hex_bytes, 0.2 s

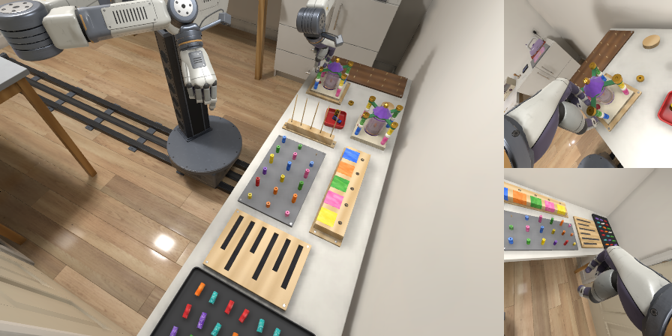R -101 507 588, 0 100 0, 38 0 -92, 17, tips 15 24 125, 15 69 126, 6 43 74, -10 40 66, -22 39 60. L 282 599 902, 0 100 0, -74 0 -67, 15, tips 15 -25 125, 15 -68 125, 6 -44 74, -10 -40 66, -21 -39 60. Base. Camera 1517, 3 81 58, 100 -4 0

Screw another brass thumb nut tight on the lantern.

800800800800800800D0B8008008008008008008008008008008008008008008008017FC7FE7FA8007F1D5F800800800800800800800800800800800800800800800800800800
